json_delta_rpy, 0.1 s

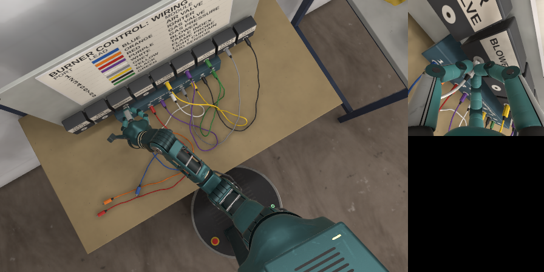R 600 177 182, 86 0 -52, 25 -87 42, 6, tips 0 -14 151, 4 3 147, -13 7 151. Base. Camera 269 62 1281, 11 -6 -99, -51 -86 0

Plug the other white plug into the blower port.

{"arm": {"position": {"x": 0.4, "y": 0.2, "z": -0.5}, "grip": 0.00, "thumb": {"thumb_x": 0.0, "thumb_y": 1.2, "thumb_z": -1.1}, "index": {"index_x": -1.6, "index_y": -0.9, "index_z": -0.7}, "middle": {"middle_x": 2.1, "middle_y": -1.0, "middle_z": -1.0}}}
